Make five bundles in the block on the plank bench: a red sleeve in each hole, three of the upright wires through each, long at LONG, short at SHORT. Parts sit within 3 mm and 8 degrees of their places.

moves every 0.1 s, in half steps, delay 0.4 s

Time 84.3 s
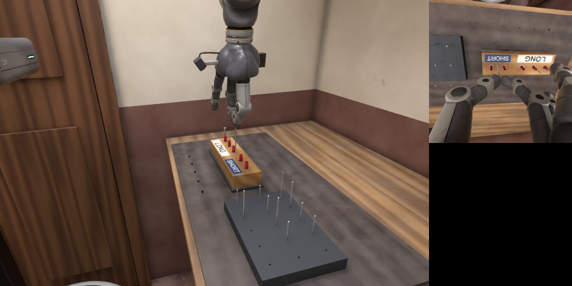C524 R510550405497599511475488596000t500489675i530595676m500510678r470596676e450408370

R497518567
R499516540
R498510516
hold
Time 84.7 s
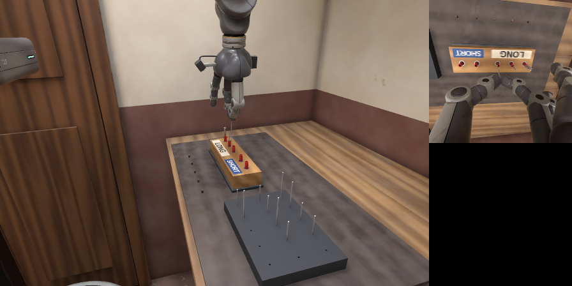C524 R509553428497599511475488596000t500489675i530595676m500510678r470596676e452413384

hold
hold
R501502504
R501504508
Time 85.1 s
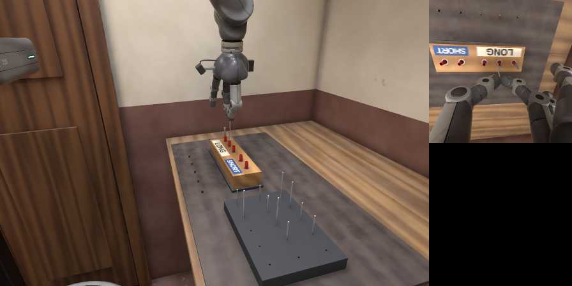C524 R508556436497599511475488596000t500489675i530595676m500510678r470596676e453417390

R499504510
R497502510
R497502506
R500504500
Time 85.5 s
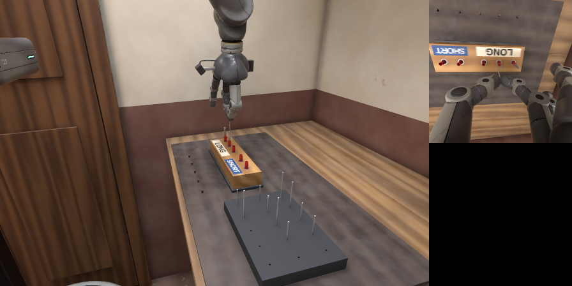C524 R508556436497599512475488596000t500489675i530595676m500510678r470596676e453417390

R500508498
R502510500
R500508500
R500502500
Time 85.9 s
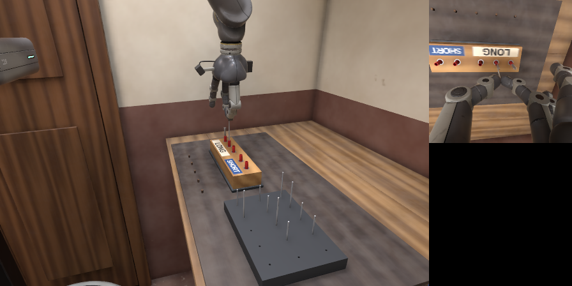C524 R508557438497599512475488596000t500489675i530595676m500510678r470596676e453417391

hold
hold
hold
R500510500
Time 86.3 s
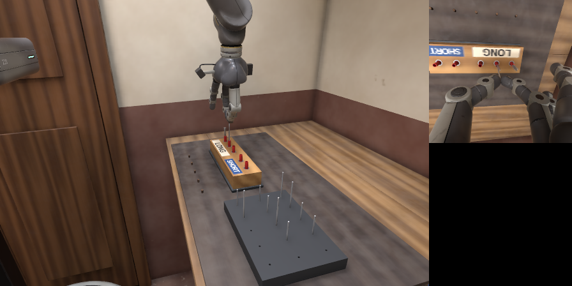C524 R508559438497599512475488596000t500489675i530595676m500510678r470596676e454419391

R498522500
R498532500
R498538502t500505498m500492497r500499500
R500534502t500502499m500497499
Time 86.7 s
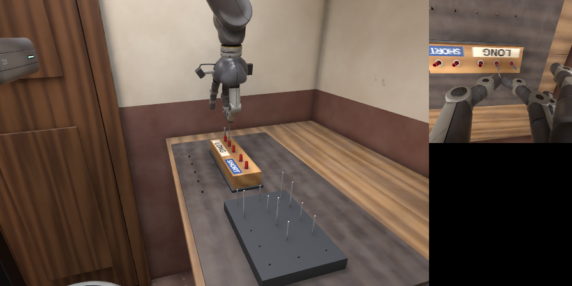C524 R508559438497599512475488596000t500489675i530595676m500510678r470596676e454419391

R498526500t500499500m500501500r500501500
R498512498t500498500m500502500r500501500
Rt500497500m500503500
R500500500t500496500m500504500
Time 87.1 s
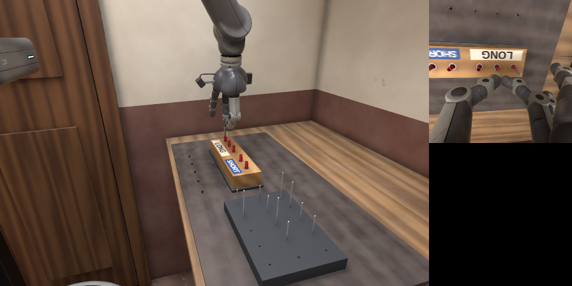C524 R508566438497599512475488596000t500489675i530595676m500510678r470595676e456423393

Rt500494500i500513493m500504500r500514492
Ri500520489r500521487
R500498500m500502500r500520487
R500486498i500516489r500515489
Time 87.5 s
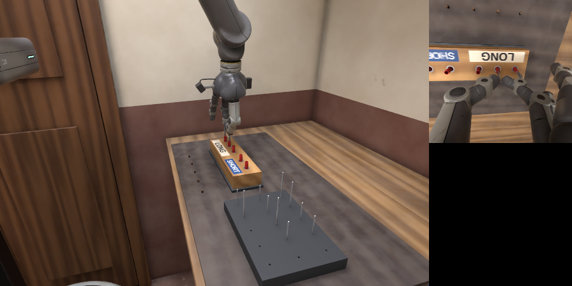C524 R508569438497599512475488596003t500486676i530595676m500513678r470596676e457425393

R501472494i500511492r500510492
R506466469i500509493
R513468436r500504497
R518480413
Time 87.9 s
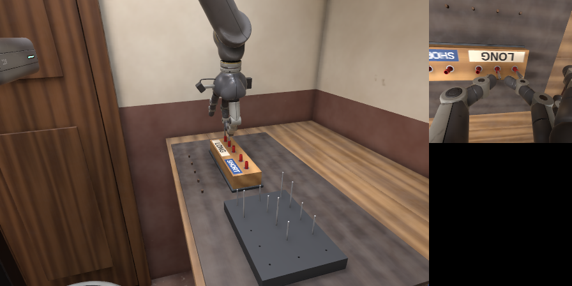C524 R508569438497599512475488596012t500481676i530612667m500516678r470614666e457425393

R519494405
R521502404
R521504404e505500451
R521506402
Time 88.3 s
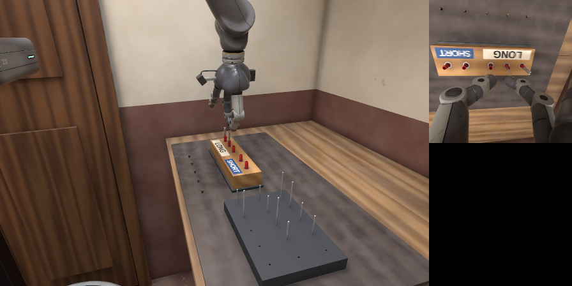C524 R510562428497599512475488596013t500481676i530624657m500517678r470624657e456420387

R519506403
R521506402
R521506402
R519508403
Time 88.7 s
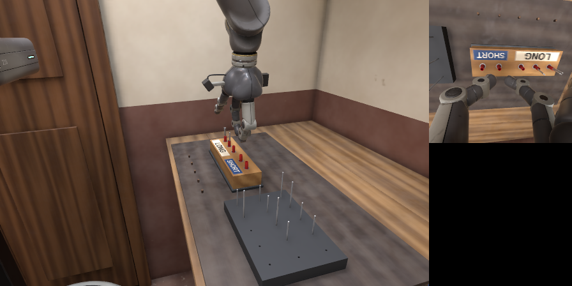C524 R515562407497599512475488596013t500481676i530624657m500517678r470625657e457418375

R519508405
R521506404
R519506403
R520508407
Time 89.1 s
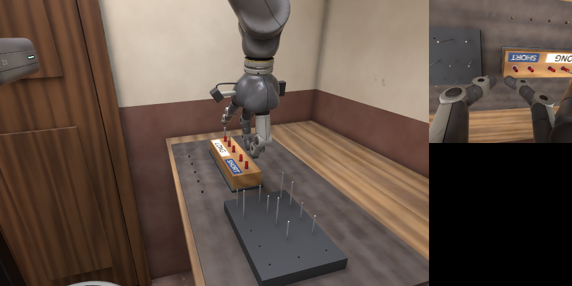C524 R519563385497599512475488596013t500481676i530624657m500517678r470625657e458420362

R519510415
R513512436
R507514461
R504508483
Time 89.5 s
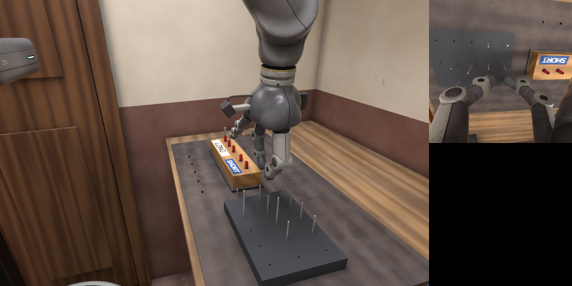C524 R524565363497599512475488596013t500481676i530624657m500517678r470625657e459423350

R501504496
hold
R500500500
hold
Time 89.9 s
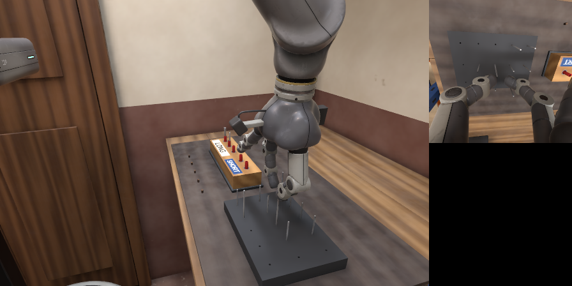C524 R527567351497599512475487596013t500481676i530624657m500517678r470625657e460428342

R500508500
R500518500
R500524500
R500524500
R500514500
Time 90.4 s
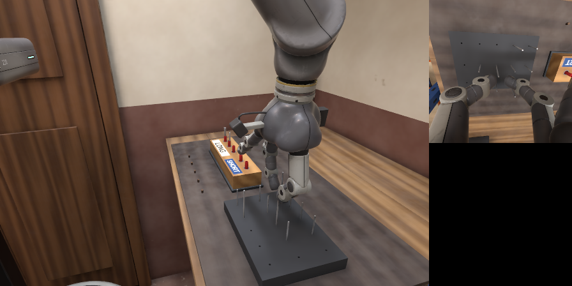C524 R527568351497599512475488596013t500481676i530624657m500517678r470625657e460429342

R500504500
hold
Rt500505500m500495500
hold
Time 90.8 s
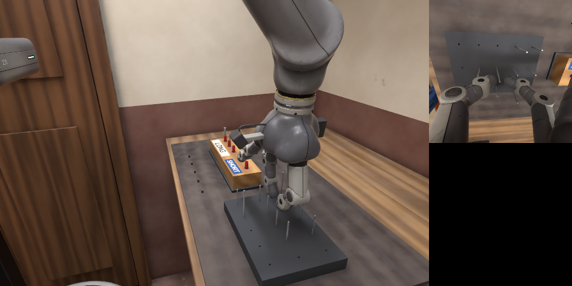C524 R527573351497599512475488596013t500481676i530624657m500517678r470625657e462432341

Rm500495500
Rt500505500m500495500
Rt500505500m500495500
Rm500495500
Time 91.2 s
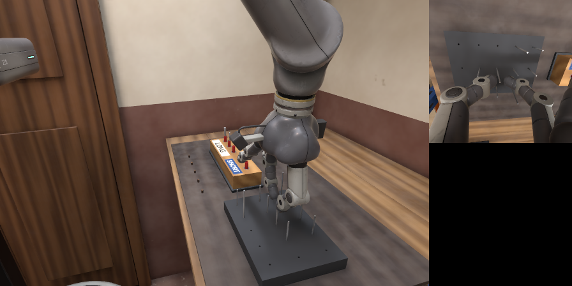C524 R527573351497599512475488596009t500483676i530624657m500515678r470625657e462432341

R500492500t500501499m500496498
R500478500t500503498i500498502m500492496r500497502
R500454502t500506497i500493506m500489494r500492507
R499428506i500490508m500491495
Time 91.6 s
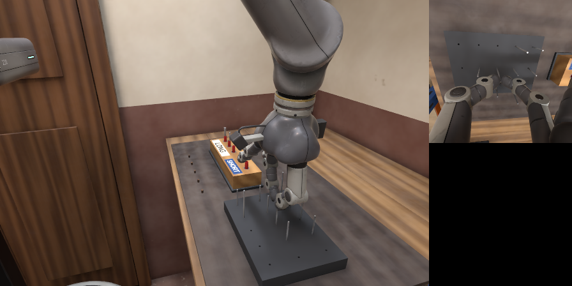C524 R527573351497599512475488596000t500487676i530624657m500511679r470625657e462432341

R495416521t500507497i500491507m500491496r500492506
R489424550i500492506r500492506
R484444579i500492505r500492506e480452549
R479474598i500492505r500492505
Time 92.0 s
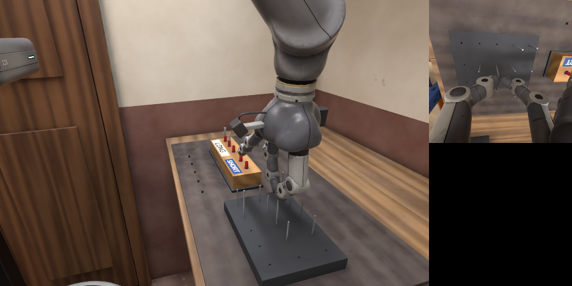C524 R527566351497599512475488596000t500487676i530620661m500509678r470620661e460428342

R478496606i500493504
R478506608i500492504
R478506606i500493504r500495503
R478504606i500494503r500493504
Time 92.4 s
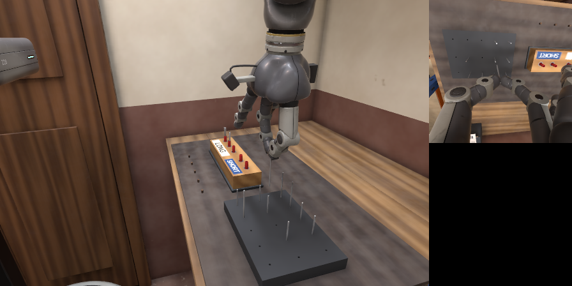C524 R524551364498599512475488596000t500488675i530609669m500509678r470611668e454416348

R476504608i500495502
R478504608
R478504606i500497501
R478504606
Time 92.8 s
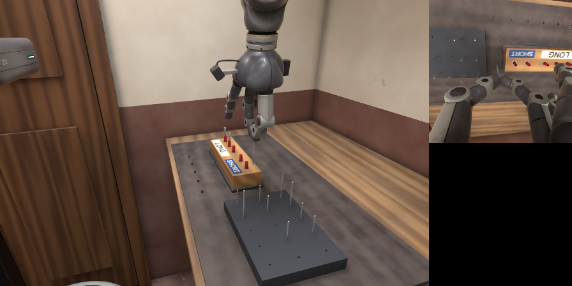C524 R520552385497599512475488596000t500488675i530601673m500509678r470605672e454413360

R478504606
R477506602
R482510587
R488514560
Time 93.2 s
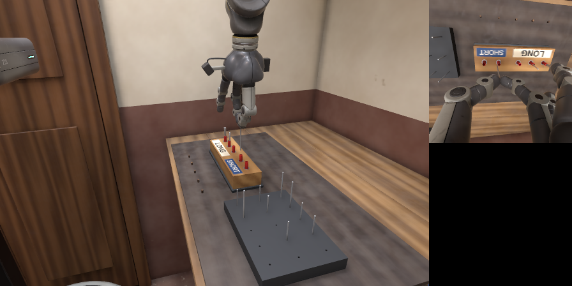C524 R514553412497599511475488596000t500488675i530596676m500509678r470599675e453413373

R492512533
hold
hold
hold
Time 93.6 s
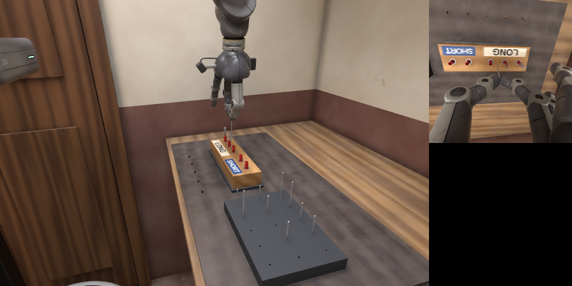C524 R509555433497599511475488596000t500488675i530595676m500509678r470599675e453415386

hold
R505502505
R506504511
R500504512
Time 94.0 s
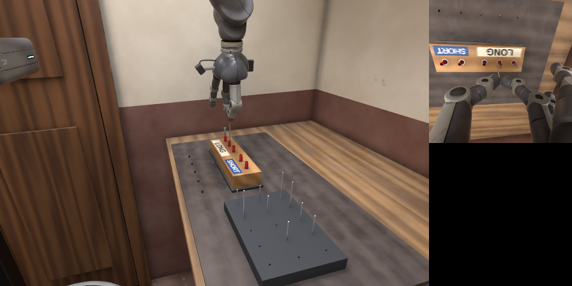C524 R508556436497599512475488596000t500488675i530595676m500509678r470599675e453417389

R493502509
R493502505
R496504503
R500510500
